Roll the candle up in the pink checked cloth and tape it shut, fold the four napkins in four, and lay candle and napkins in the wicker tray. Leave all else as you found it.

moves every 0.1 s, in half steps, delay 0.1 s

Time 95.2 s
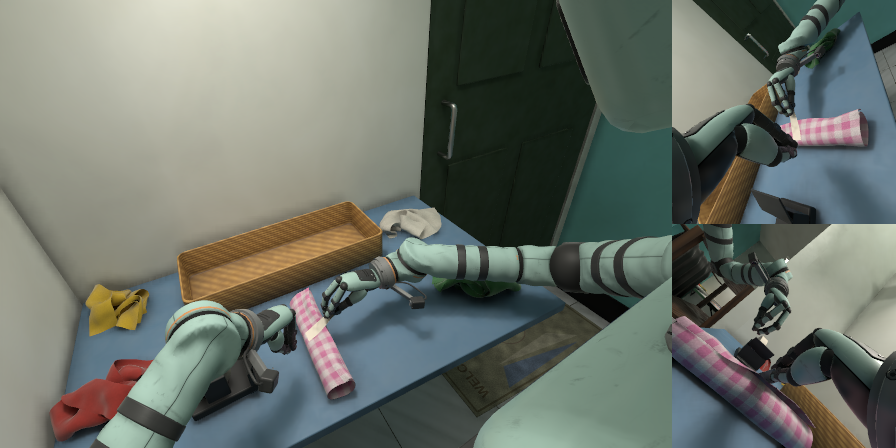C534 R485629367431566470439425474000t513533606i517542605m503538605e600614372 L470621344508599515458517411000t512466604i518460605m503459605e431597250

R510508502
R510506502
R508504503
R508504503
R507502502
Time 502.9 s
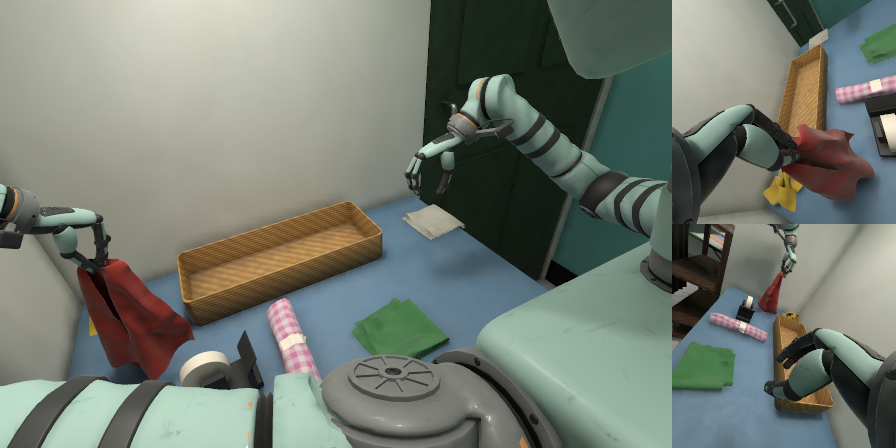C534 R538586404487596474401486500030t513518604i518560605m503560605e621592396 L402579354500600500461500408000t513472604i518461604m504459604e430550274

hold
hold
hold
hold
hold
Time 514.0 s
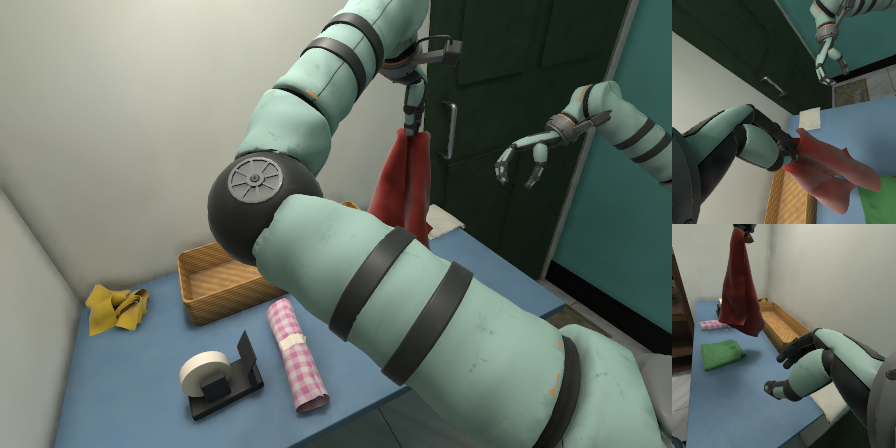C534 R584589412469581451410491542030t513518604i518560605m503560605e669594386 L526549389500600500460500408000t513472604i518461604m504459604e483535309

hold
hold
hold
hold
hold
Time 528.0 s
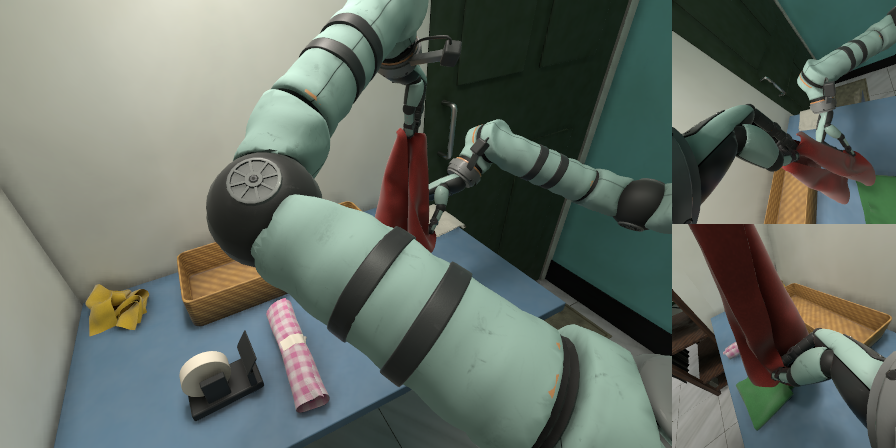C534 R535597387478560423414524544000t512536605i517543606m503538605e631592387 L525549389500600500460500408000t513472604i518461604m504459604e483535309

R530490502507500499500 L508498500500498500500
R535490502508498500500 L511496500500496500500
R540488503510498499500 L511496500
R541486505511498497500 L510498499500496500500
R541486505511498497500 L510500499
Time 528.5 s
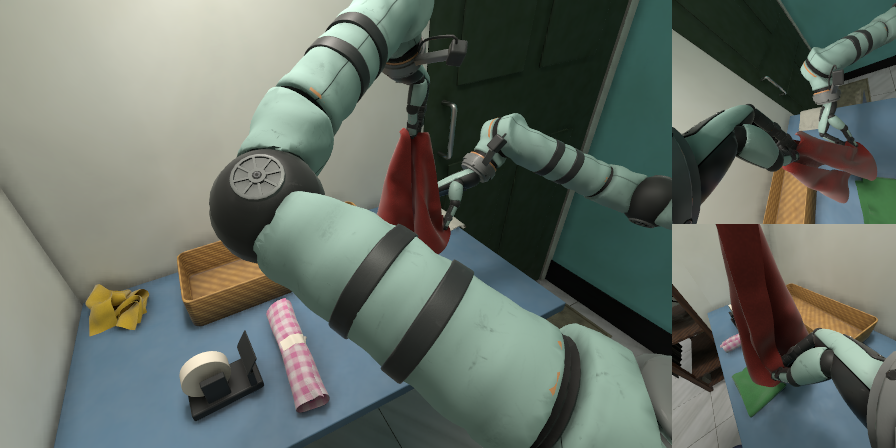C534 R543596388478565428414522546000t512536605i517543606m503538605e638591389 L527549389500600500462500407000t513472604i518461604m504459604e484534310

R540486503511498497500 L510500499501496499500
R540486503513500496500 L511500500
R540486503513500496500 L511500500501496501500
R540486503513498496500 L513500499500496500500
R540484503513498496500e525492503 L511502497500496500500
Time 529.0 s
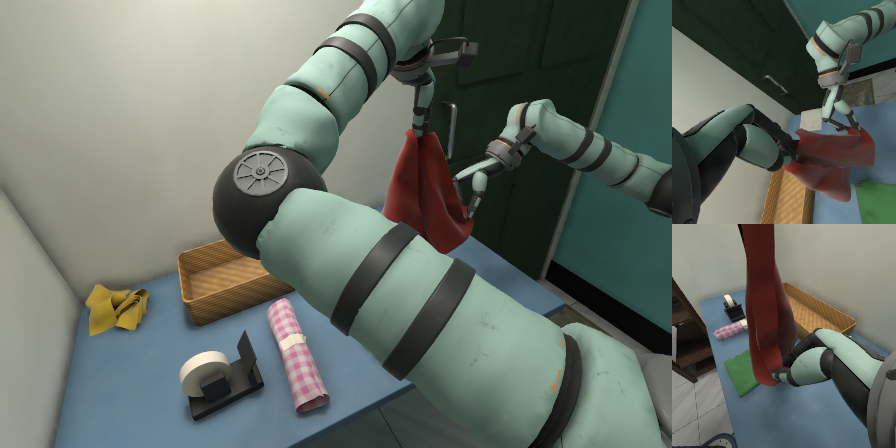C534 R554593390481574436414518548000t512536605i517543606m503538605e648588391 L529550390500600500466500406000t513472604i518461604m504459604e484534310

R538482502513500496500 L510502499500496500500
R538482502513500496500 L511502500500496500500
R538482502514498495500 L513502499500494500500
R538480502514498495500 L513504499500494500500
R537478503514500495500 L511504497500496500500
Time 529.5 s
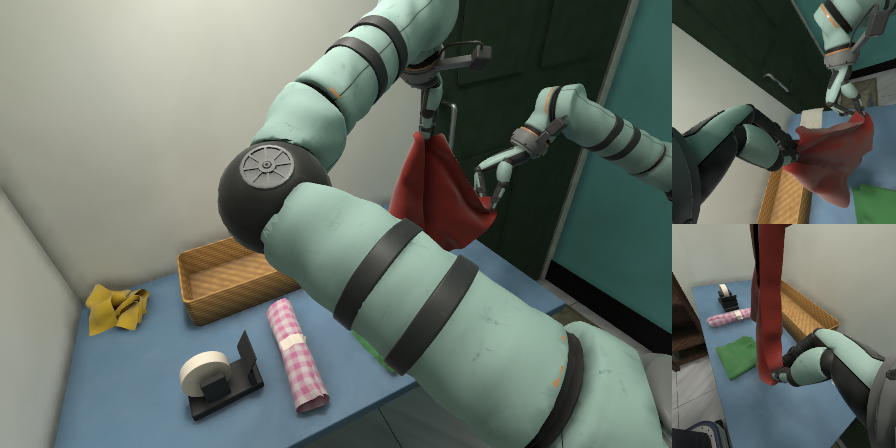C534 R564589392484583446414515549000t512536605i517543606m503538605e656584392 L532551390500600500470500405000t513472604i518461604m504459604e485533311

R537478503514500495500 L511506497500496500500
R537478501517500495500 L514508497500494500500
R537478501517500495500 L514508497500494500500
R537478501516500493500 L514508497500494500500
R535478499516502493500e521480499 L514508497501494501500
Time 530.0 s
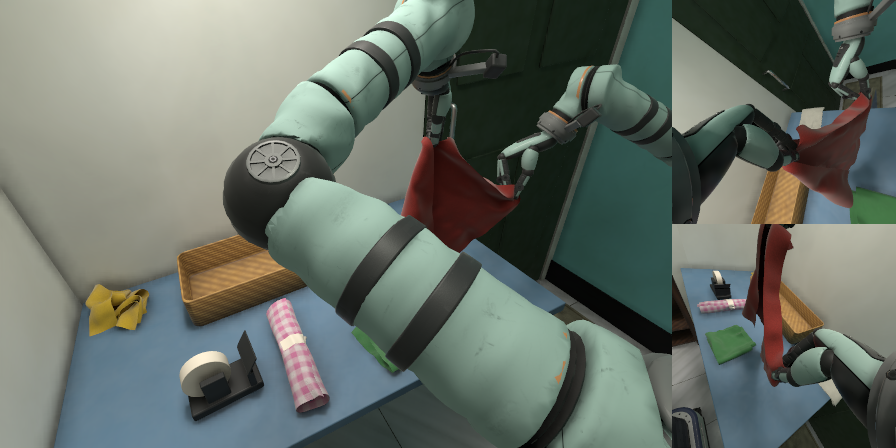C534 R575584394488591460415512552000t512536605i517543606m503538604e665578393 L536554390500600500475500403000t513472604i518461604m504459604e486533312

R535478499518502493500e521480499 L516512496501494501500
R538476499520500492500e523474498 L517516495500494500500
R538474499520500492500 L517518495500492500500
R537474498521502490500 L518520493500492500500
R535476494521502490500 L520522492500492500500
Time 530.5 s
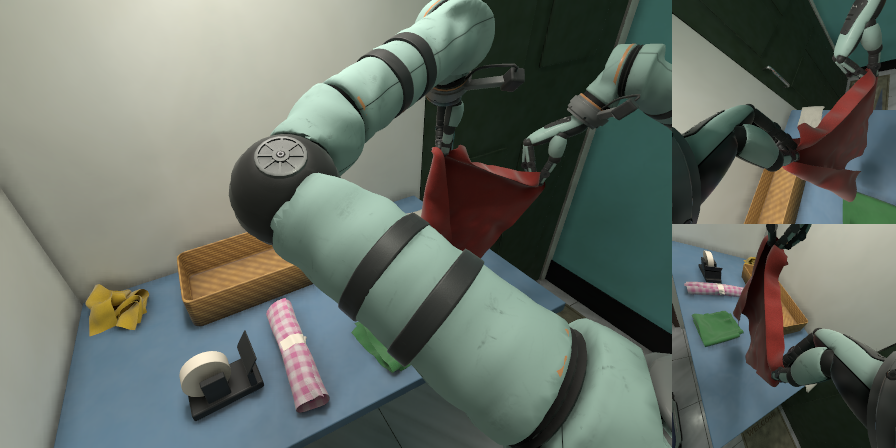C534 R585579395494597477417507555000t512536605i517543606m503538604e673570392 L540559390500600500481500402000t513472604i518461604m504459605e487533313

R534478492521502490500 L520524492500492500500
R531480492520502492500 L521524490500494500500
R527482491520502492500 L520524489500494500500
R524484488519504490500 L520526486500492500500
R524484485519504490500 L521528485501492499500
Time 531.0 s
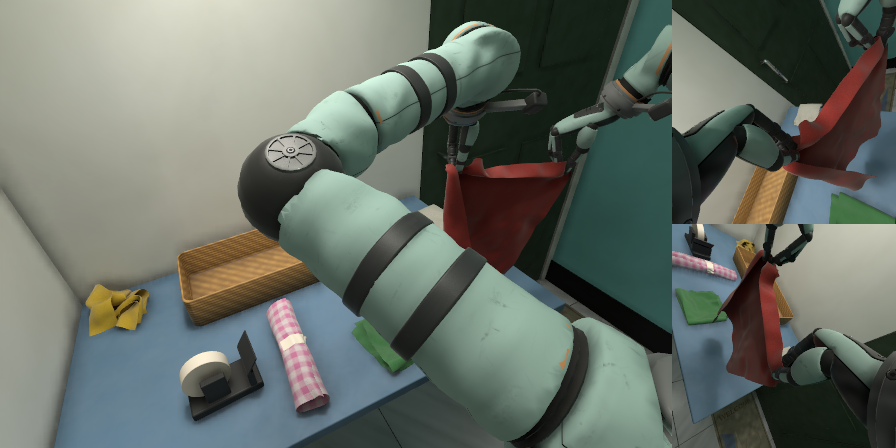C534 R595574394501600497418502558000t512536605i517543606m503537604e680562390 L546566388500600500488500401000t512472604i518461604m504459605e488534315

R523486483519502490500 L522528482501494499500
R522490482516502490500 L522528479499494499500
R520496481511502492500 L522526479
R520502481510502493500 L522522482500498500500
R516506482506500494500 L517516483
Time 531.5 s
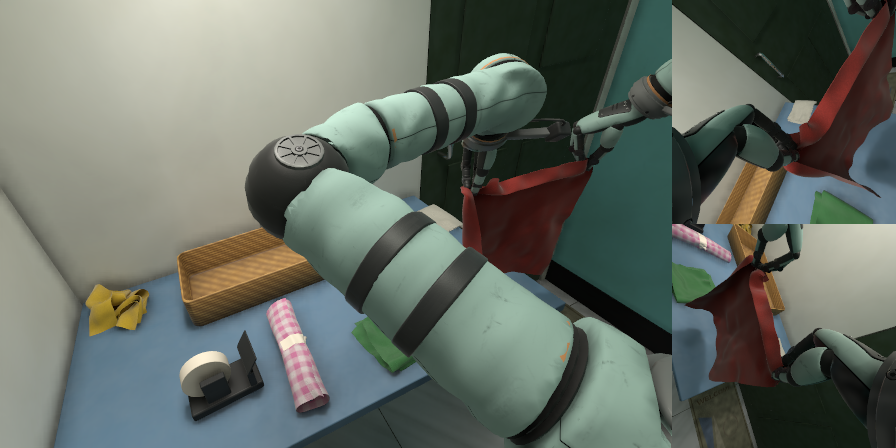C534 R601572390510599513420500560000t512536604i517543606m503537604e683554387 L552575383501600500494500400000t512472604i518461604m504459605e489535317

R512508486504500496500e504504499 L512510486
R506504492e499508501 L506502492
R501500496
hold
hold
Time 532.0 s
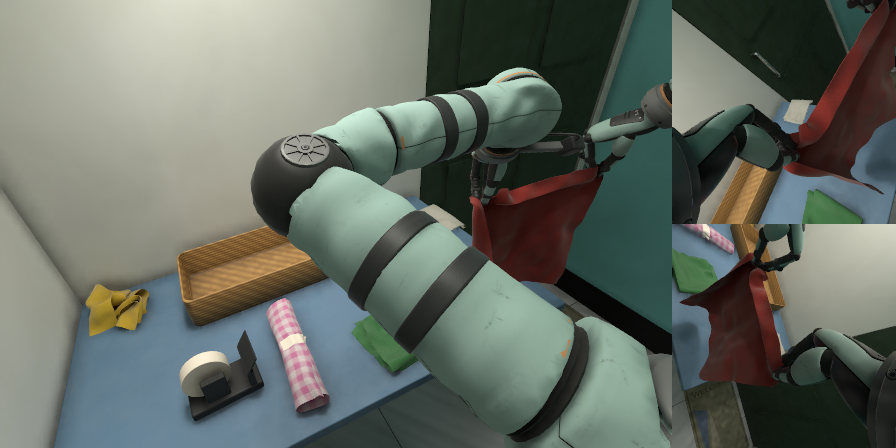C534 R604574388512598517420500561000t512536604i517543606m503537604e685554387 L555578381500600500495500400000t512472604i518461604m504459605e490535318

hold
hold
hold
hold
hold
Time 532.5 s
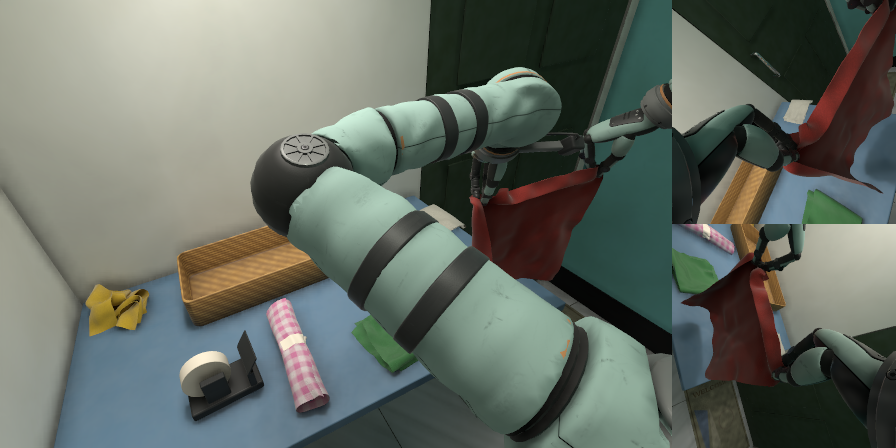C534 R604574388513598517420500561000t512536604i517543606m503537604e685554387 L555578381500600500495500400000t512472604i518461604m504459605e490535318

R499496496
R497496494
hold
hold
L500498497
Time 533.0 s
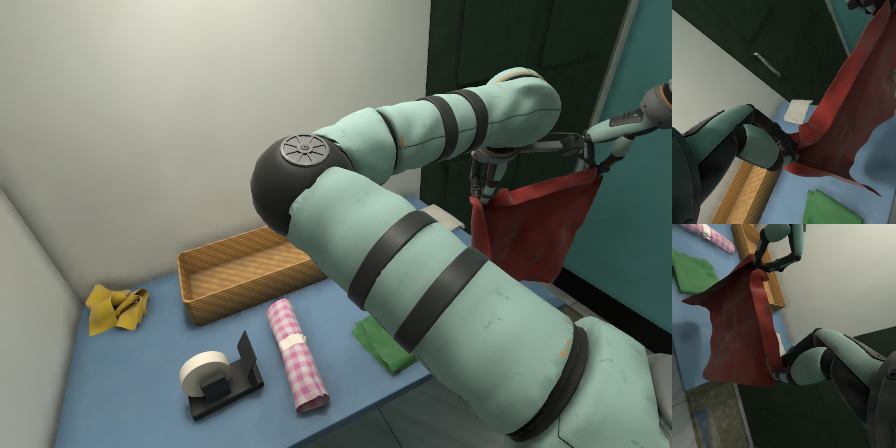C534 R604574388513598517420500561000t512536604i517543606m503537604e685553387 L555578381500600500495500400000t512472604i518461604m504459605e490535318

hold
hold
hold
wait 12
R500498497 L500498497500504500500
R500500497 L500498497500510500500
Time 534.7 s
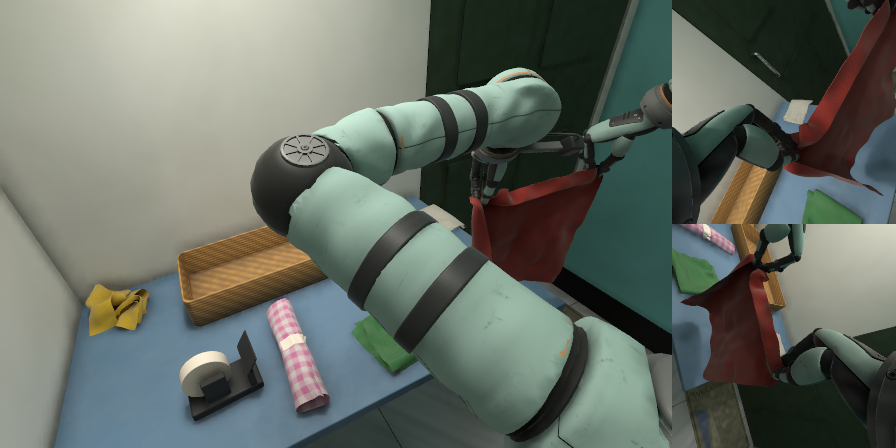C534 R604574388513598517420500561000t512536604i517543606m503537604e685553387 L555578381500600500494500400000t512472604i518461604m504459605e490535318

R500502497 L499500496500516500500
R501502496 L499502496500520500500
R500504494 L499504496500522500500
R499504496501500499500 L501504496500522500500
R500504497 L501504496500522500500
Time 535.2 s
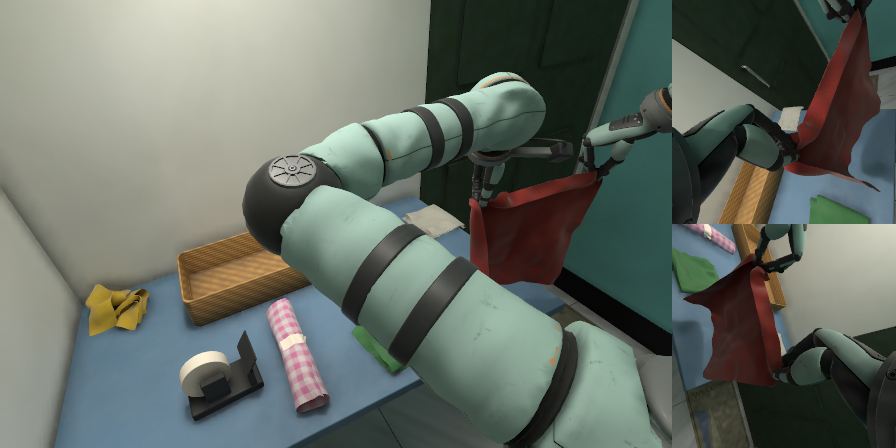C534 R604575387513598517420500561000t512536604i517543606m503537604e685554387 L555579381500600500477500403000t513472604i518461604m504459605e487539317

R501506496 L500504497500522500500
R501506496 L500506497500524500500
R500506497501500499500 L500506497500524500500
R500506497 L500504497501522499500
R500506497 L500506497500522500500
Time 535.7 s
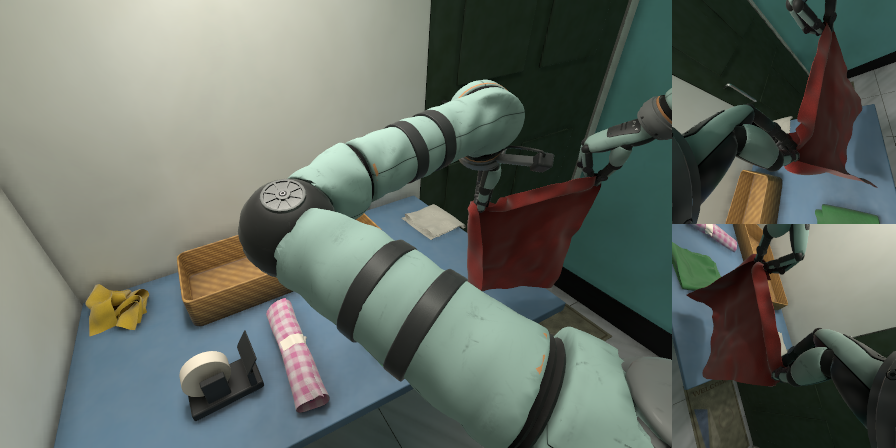C534 R604578387513598518420500560000t512536604i517543606m503537604e685555387 L555581380500600500456500410000t513472604i518461604m504459605e485545316

R501506499501500499500 L499506499500524500500
R500506500 L499506499500526500500
R500506500 L500508500500526500500
R500508500 L500510500500526500500
R499508501501500499500 L499510501500524500500
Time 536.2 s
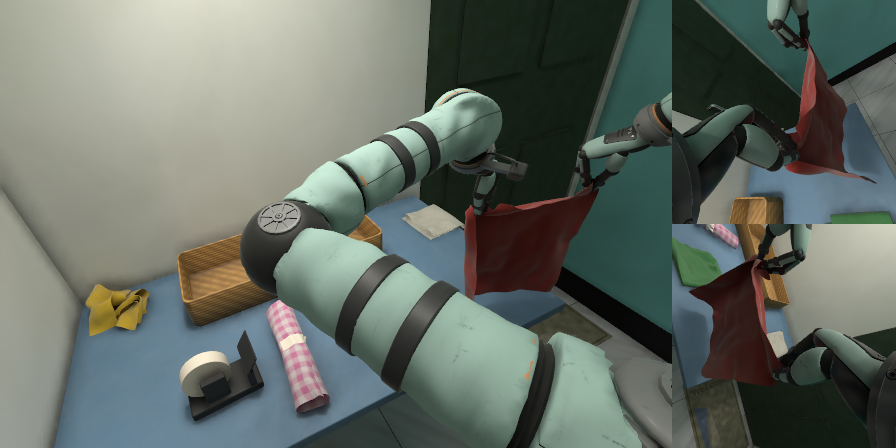C534 R604580388514597518420500560000t512536604i517543606m503537604e685557387 L555584381500600500436500424000t513472604i518461604m504459605e484550317

R500508503 L499508504500520500500
R500510506501500499500 L498510507500514500500
R498512513504500499500 L498512510500510500500
R498512518 L495512518500508500500
R497510523501500499500e494530503 L495510524500506500500
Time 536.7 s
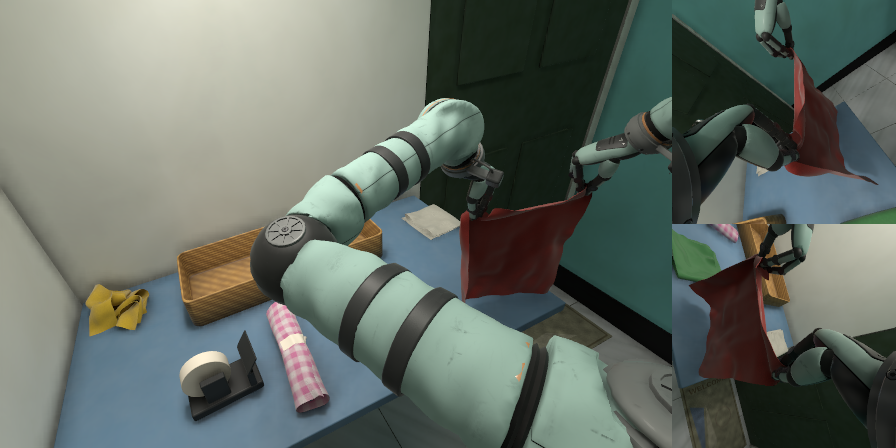C534 R604584390515597520420500561000t512536604i517543606m503537604e685560387 L555587384500600500425500434000t513471604i518461604m504459604e485556319

R495508524 L497508523
R497506523501500499500 L497506523
R498502521504500499500 L497504523
R497500523 L495502521
R495502524 L495502524
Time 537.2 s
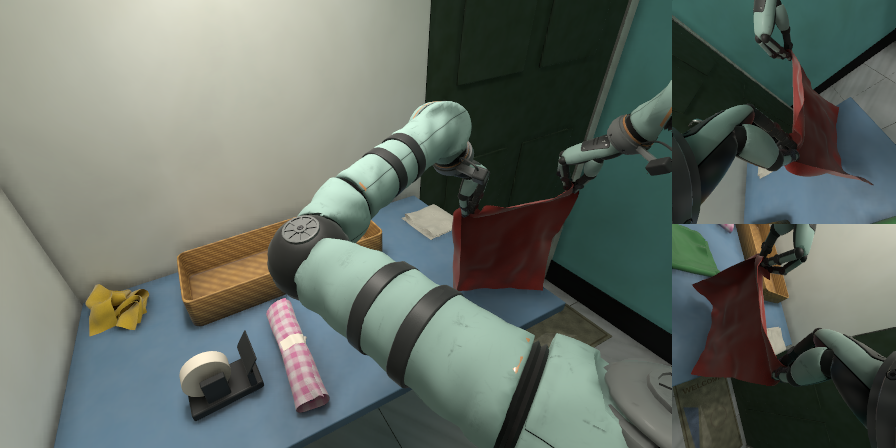C534 R603587398516596521420500561000t512536604i517543606m503537604e684565388 L554590391500600499423500436000t513471604i518461604m504459604e488558322

R497504523501500499500 L495502524
R498504524 L497502523
R498502524 L497502523
R497502523 L497504523
R495504521501500499500 L494504523
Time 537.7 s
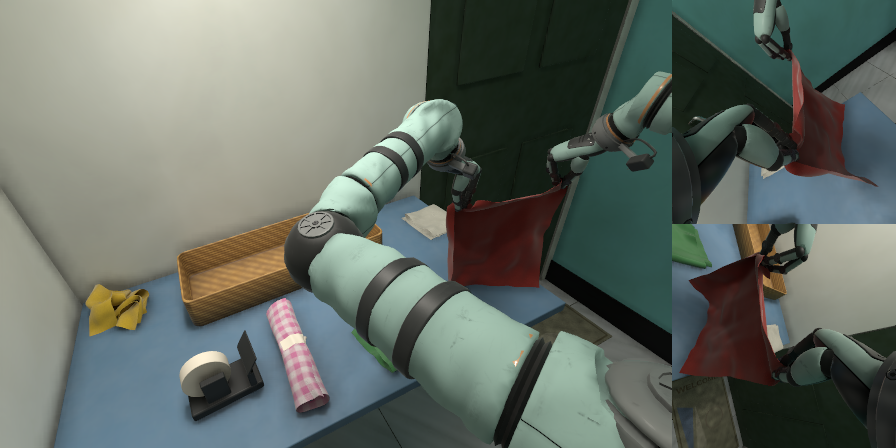C534 R602588405517596522420500561000t512536604i517543606m503537604e683569388 L553592398500600499423500436000t512471604i518461604m504459604e492560326

R497504523 L494504523
R497504523503502500500 L495504521503498500500
R497504523503502500500e489522503 L497504520
R497504520 L497504520501498501500i498513494
R497504514501500499500 L497504517
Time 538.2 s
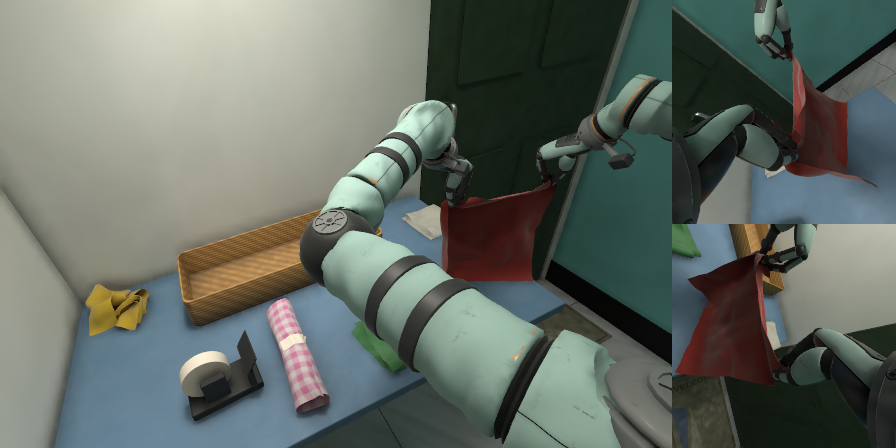C534 R601591412517596522421500561000t512536604i517543606m503537604e681573388 L552594405500600500424500435000t512471604i518461604m504459604e495562329

R498500510 L498502510
R500498503 Lt502478492m500506497
hold
hold
Lt502478491i497513493m500507497
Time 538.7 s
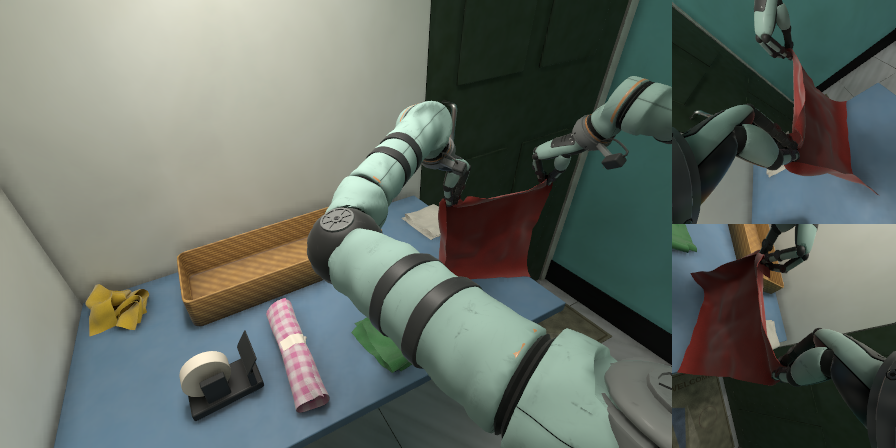C534 R600591414518596523421500561000t512536604i517543606m503537604e680574388 L552595408500600500424500435000t513471605i518461604m504459604e497562331

L499496499
hold
Lt502477491i497514493
hold
hold
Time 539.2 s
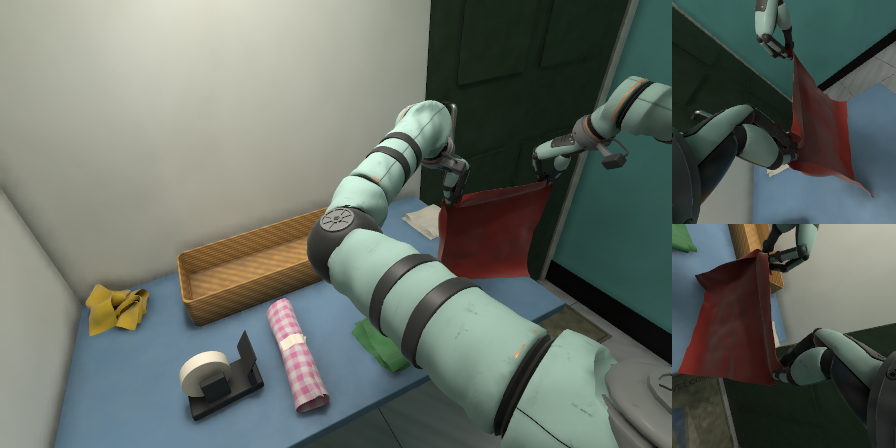C534 R600591414518596523421500561000t512536604i517543606m503537604e680574388 L551594408500600500424500435000t512469604i518461604m503460605e497562331

hold
Lm501507497
hold
hold
hold
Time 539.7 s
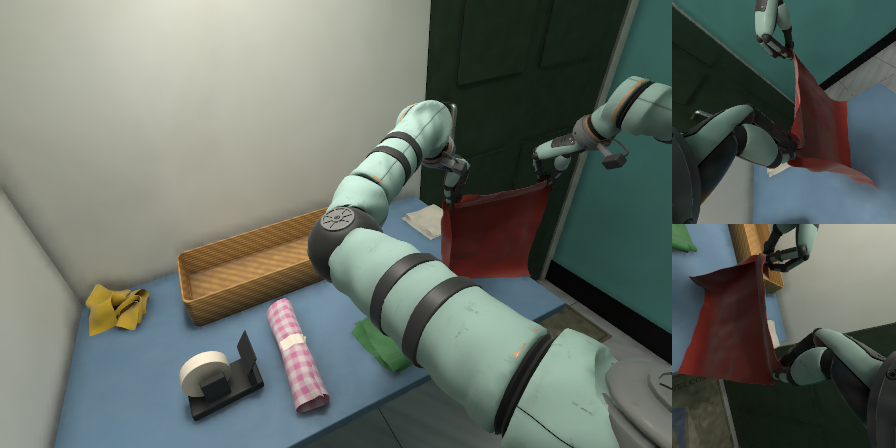C534 R600591414518596523421500561000t512536604i517543606m503537604e680574388 L551594408500600500424500435000t511468604i518461604m503459606e497562331

hold
hold
hold
hold
hold
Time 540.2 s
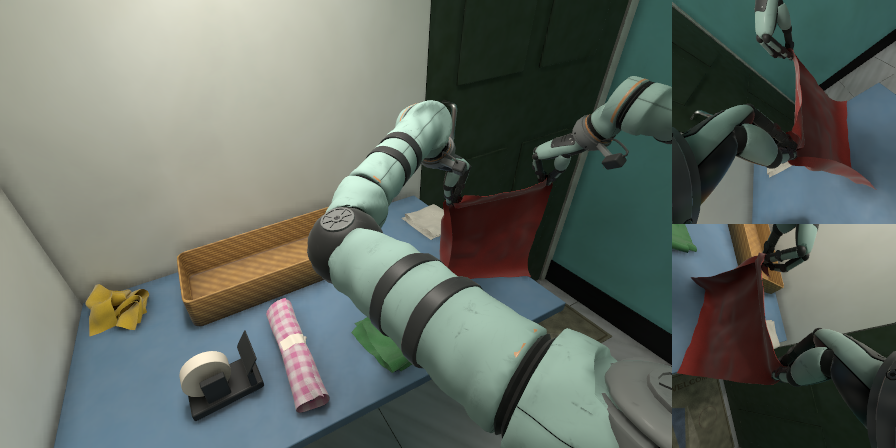C534 R600591414518596523421500561000t512536604i517543606m503537604e680574388 L552594408500600500424500435000t511468604i518461604m503459606e497562331

hold
hold
hold
R499498501 L499500501
R498502507503502500500 L498502507501498499500
R498506513 L497504511501496499500
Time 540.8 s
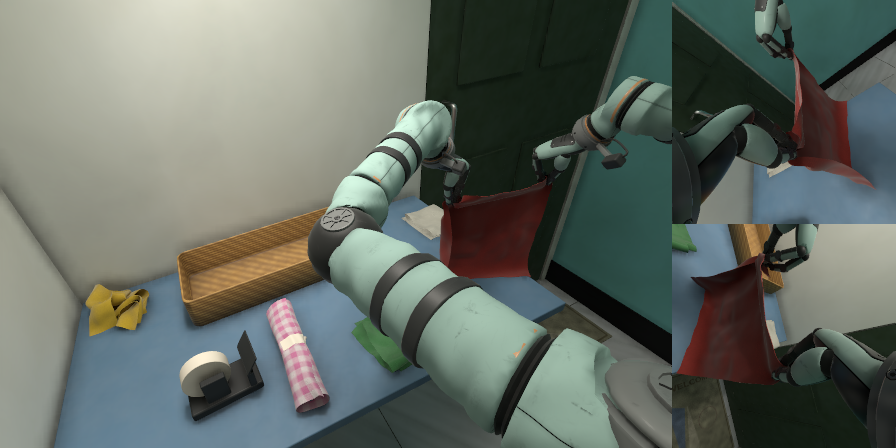C534 R600591415518596523421500561000t512536604i517543606m503537604e680574388 L551595408500600500424500435000t511468604i518461604m503459606e498562331

R497506517 L496508515501496499500
R497508520 L495510518501496499500
R498510521503502500500 L495510521501496499500
R497510520 L497510520501496499500
R498510518 L495512518501494499500
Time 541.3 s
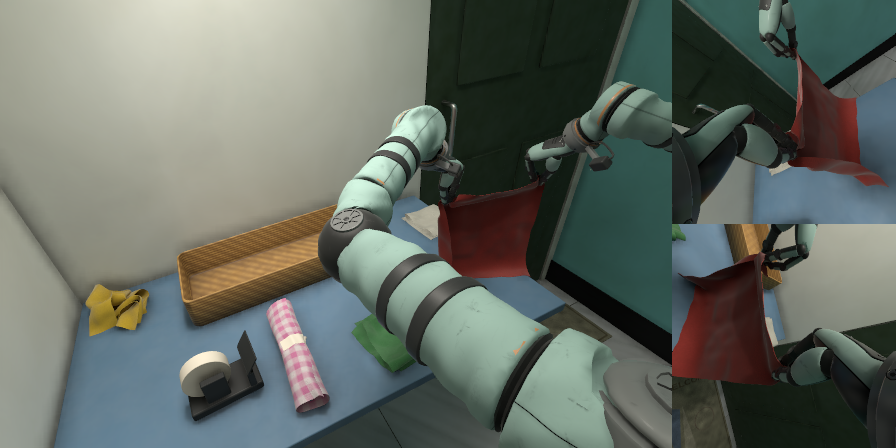C534 R600594420518595524422499562000t512536604i517543606m503537604e679577388 L551598414502600501427502432000t511468604i518462604m503459606e501564333

R497512517503500500500 L495512518504494499500
R495512518503502500500 L494512517504494499500
R497512517503502500500 L496514515501494499500
R497514517504502501500 L497514517503494500500
R497514517 L497514517504492499500
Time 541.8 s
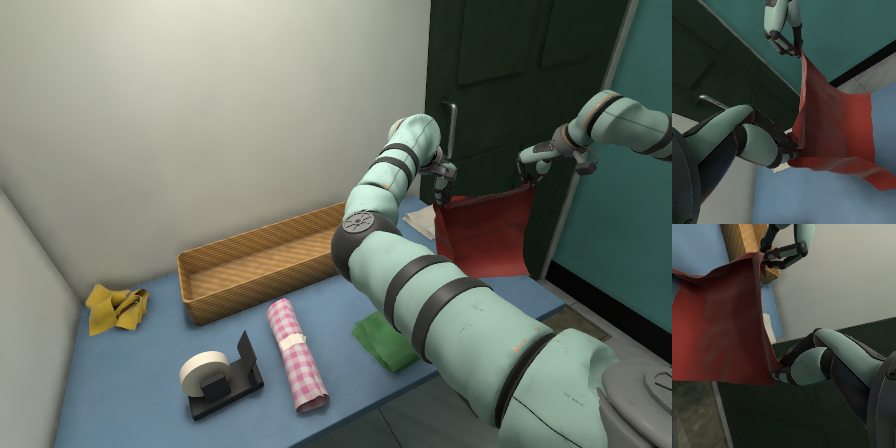C534 R599599426518595525423498563000t512536604i517543606m503537604e678581388 L550602420503600502431504428000t510468604i518462604m503459606e504567335

R498514516504500501500 L498514516503492497500
R498516516 L497516514501492499500
R497516514504502501500 L496516513503492500500
R497516514 L496516513504492499500
R498516513503502500500 L497516514503492497500
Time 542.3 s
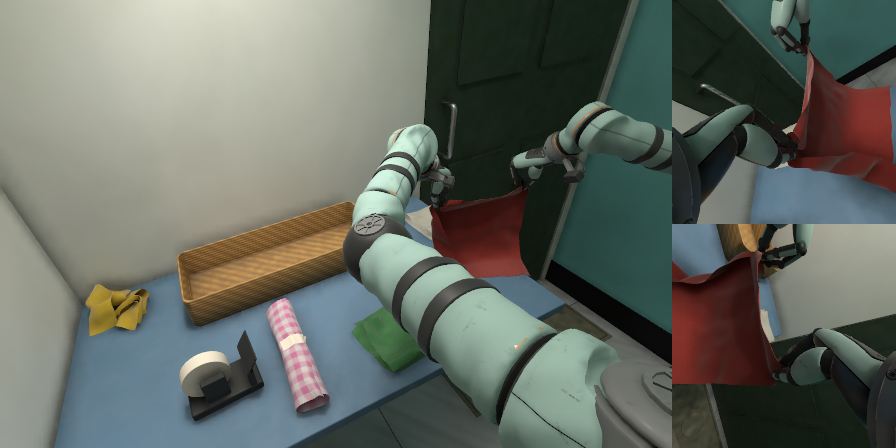C534 R598604432517595528424495564000t512536604i517543606m503537604e677585387 L549607425504600505436506423000t511468604i518462604m503460606e507570337

R498518513504502501500 L498518513503492500500
R498518513504502501500 L497518511503492500500
R497518511504502501500 L496518510504490499500
R497520511 L498518510504490499500
R497520508504500501500 L498518507503490497500
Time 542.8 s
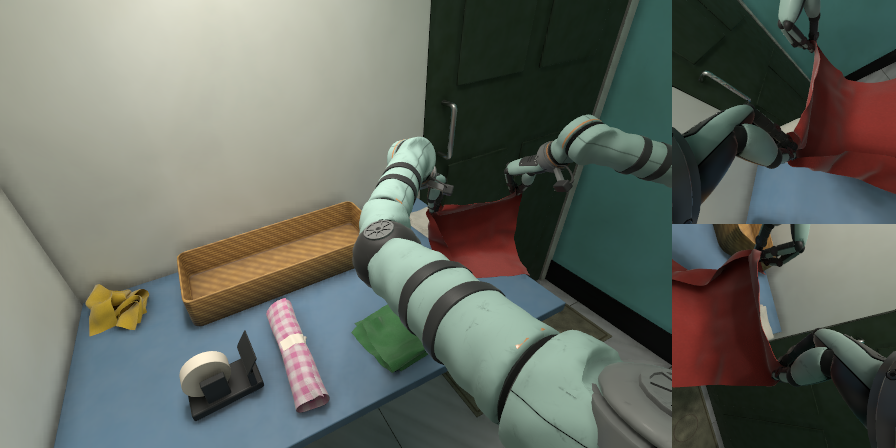C534 R597610436517594530425492566000t512536604i517543606m503537604e676589386 L548613430505600508443509418000t510468604i518462604m503460606e510573338

R500518506 L497518506503490497500
R500514503503500503500 L497514503503492500500
R499508501 L500508500503494500500
L500502497
hold
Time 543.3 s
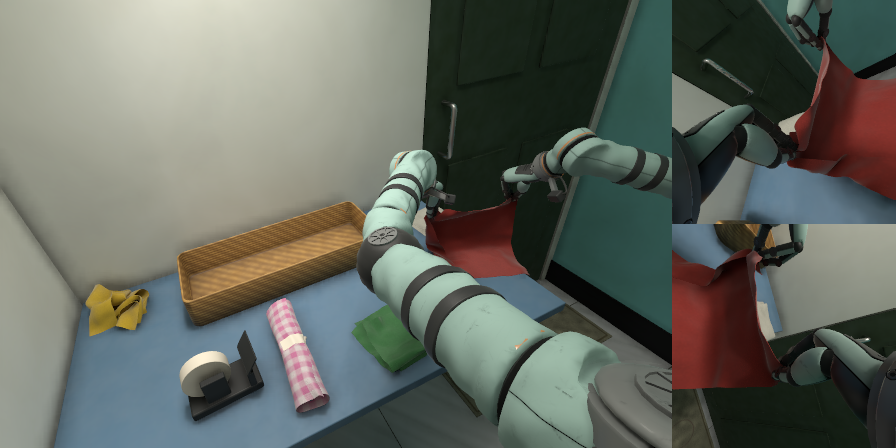C534 R597615439515594532425490565000t512536604i517543606m503537604e676592385 L548618432506599510450512414000t510468604i517463604m503460606e511576338

hold
hold
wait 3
R500490494 L500490492499500499500
R500482489e496502501 L500482489497498497500
R502474482499498499500 L500474483497496497500
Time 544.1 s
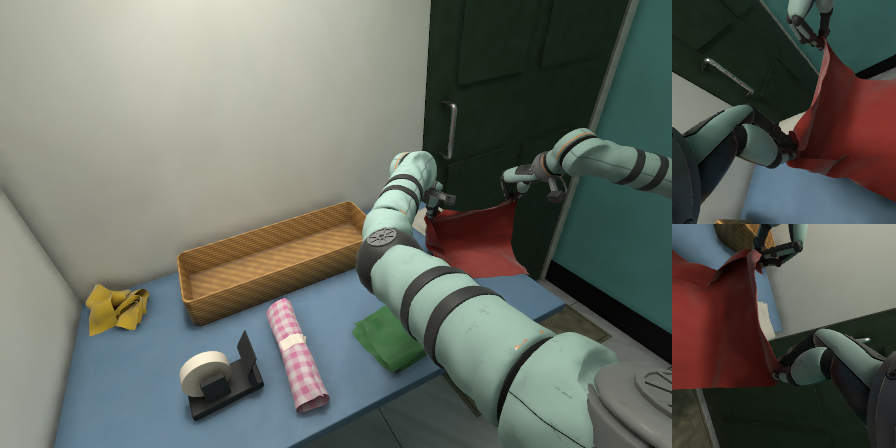C534 R597615438515594532425490565000t512536604i517543606m503537604e676592385 L548618432507599510450512414000t510468604i517463604m503460606e511575338

R502470479 L500470477496496496500
R503466477499498499500 L500466475493496493500
R502464476497498497500 L503466475493496493500e486478494
R503466475497498497500 L503466475493496493500
R503466475 L500466475493496493500
